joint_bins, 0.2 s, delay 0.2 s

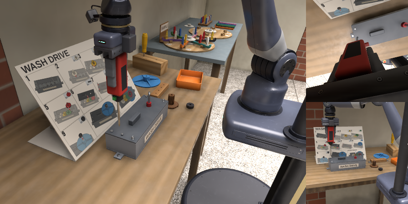R joints -48 42 51 -1 87 47, 438 412 251, 2 -1 -100, 2 -100 1, 42. Torso joints 496. Base. Camera 154 855 493, 33 -79 -51, -91 -41 4

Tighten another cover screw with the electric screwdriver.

124 122 137 128 124 133 74 128 128 128 128
